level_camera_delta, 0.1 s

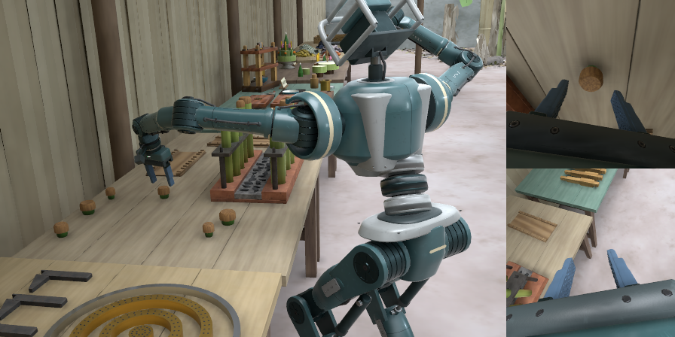R 442 211 2063, -21 68 70, 94 -6 34, 50. L -331 548 1670, 13 97 23, -85 -1 52, 66. Base. Camera 1350, -1 30 95, 100 5 0

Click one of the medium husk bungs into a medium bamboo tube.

R500500500 L501521500499500500500 B500500500
